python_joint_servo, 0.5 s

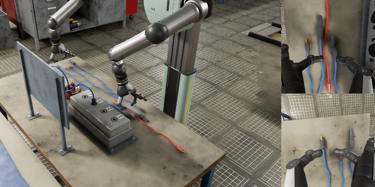R joints 81 48 -127 54 -62 10 -78, 496 -586 918, -17 -20 -96, -98 3 17, 27, tips 0 -23 129, 23 101 130, 0 21 131, -23 101 130. L joints 82 8 -125 83 -72 -2 -17, 461 141 908, -9 30 -95, 99 -5 -12, 29, tips 0 28 129, 23 -100 131, 0 -18 129, -23 -99 132. Torso joints 921. Base. Camera 1306 1122 1838, -58 -61 -54, -75 66 5
right.servo_j([1.415, 0.844, -2.212, 0.936, -1.086, 0.170, -1.361])
right.gripper.move(0.027)
right.move_thumb(0.000, -0.023, 0.129)
right.move_index(0.023, 0.101, 0.130)
right.move_middle(0.000, 0.021, 0.131)
right.move_ring(-0.023, 0.101, 0.130)
left.servo_j([1.439, 0.147, -2.179, 1.447, -1.256, -0.041, -0.303])
left.gripper.move(0.029)
left.move_thumb(0.000, 0.028, 0.129)
left.move_index(0.023, -0.100, 0.131)
left.move_middle(0.000, -0.018, 0.129)
left.move_ring(-0.023, -0.099, 0.132)
torso.move(0.921)
base.move(0.000, 0.000, 0.000)

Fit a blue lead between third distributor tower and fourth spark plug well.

right.servo_j([1.416, 0.845, -2.212, 0.940, -1.087, 0.167, -1.358])
right.move_index(0.023, 0.103, 0.129)
right.move_middle(0.000, 0.022, 0.131)
right.move_ring(-0.023, 0.103, 0.129)
left.servo_j([1.433, -0.152, -2.383, 1.180, -1.387, 0.133, -0.295])
left.gripper.move(0.031)
left.move_thumb(0.000, 0.025, 0.129)
left.move_index(0.023, -0.103, 0.129)
left.move_middle(0.000, -0.023, 0.130)
left.move_ring(-0.023, -0.103, 0.130)
